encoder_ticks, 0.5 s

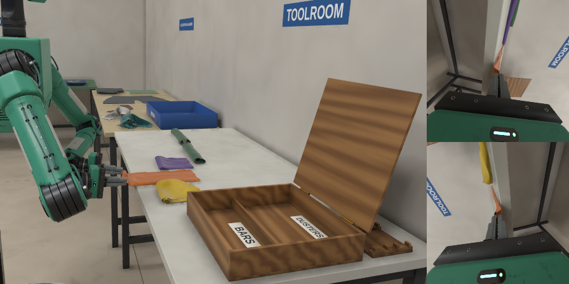R joints 27 39 -101 123 -64 -84 10, 390 -89 866, 97 19 -13, -13 -1 -99, 2. L joints 34 27 -109 119 -57 -96 9, 386 28 870, 98 -15 -13, 13 0 99, 2. Torso joints 703. Base. Camera 291 -1525 1378, 28 93 -24, 96 -28 4
2356,2495,899,3443,1323,1096,2157,2,2440,2355,807,3402,1396,958,2148,2,703,0,0,2048

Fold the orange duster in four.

2427,2513,978,3557,1648,1111,2058,1,2490,2375,912,3512,1678,983,2078,1,703,0,0,2048
